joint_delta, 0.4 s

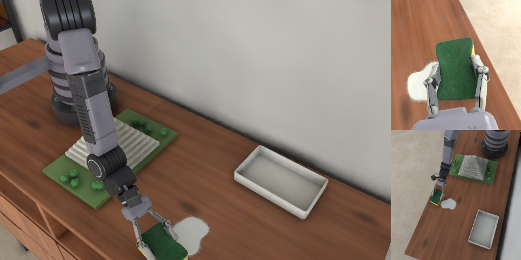R joints 31 68 96 150 36 10, 536 -258 895, 76 -12 -64, -15 -99 0, 48. Camera 803 -513 1530, -43 61 -67, 81 59 1

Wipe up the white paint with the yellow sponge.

R496538477515513486499
